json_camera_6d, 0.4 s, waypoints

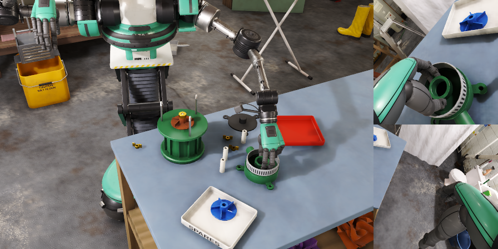R -439 -286 1250, -1 79 61, 13 61 -78, 96, tips 15 -12 123, 21 106 124, 4 106 125, -13 107 122, -28 104 102. L 270 126 1313, -1 79 62, -13 -61 78, 42, tips 15 -19 124, 26 -77 126, 6 -74 125, -10 -42 56, -22 -42 51. Base. Camera 1782, 1 -79 -61
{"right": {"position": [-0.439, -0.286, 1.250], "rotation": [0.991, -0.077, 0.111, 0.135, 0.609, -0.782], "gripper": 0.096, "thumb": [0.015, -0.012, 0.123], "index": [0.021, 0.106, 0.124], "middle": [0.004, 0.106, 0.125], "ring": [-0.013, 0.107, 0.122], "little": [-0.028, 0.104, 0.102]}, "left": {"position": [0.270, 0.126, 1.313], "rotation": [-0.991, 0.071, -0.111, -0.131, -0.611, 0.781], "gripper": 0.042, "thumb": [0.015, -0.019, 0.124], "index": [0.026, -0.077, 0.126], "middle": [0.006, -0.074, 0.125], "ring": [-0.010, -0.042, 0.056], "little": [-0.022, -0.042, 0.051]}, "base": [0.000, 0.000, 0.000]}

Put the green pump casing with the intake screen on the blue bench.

{"right": {"position": [-0.440, -0.286, 1.251], "rotation": [0.991, -0.078, 0.110, 0.135, 0.608, -0.782], "gripper": 0.096, "thumb": [0.015, -0.012, 0.123], "index": [0.021, 0.106, 0.124], "middle": [0.004, 0.106, 0.125], "ring": [-0.013, 0.107, 0.122], "little": [-0.028, 0.104, 0.102]}, "left": {"position": [0.269, 0.128, 1.316], "rotation": [-0.991, 0.073, -0.110, -0.131, -0.609, 0.782], "gripper": 0.027, "thumb": [0.021, -0.066, 0.104], "index": [0.021, -0.050, 0.118], "middle": [0.006, -0.052, 0.117], "ring": [-0.011, -0.042, 0.056], "little": [-0.022, -0.042, 0.051]}, "base": [0.000, 0.000, 0.000]}
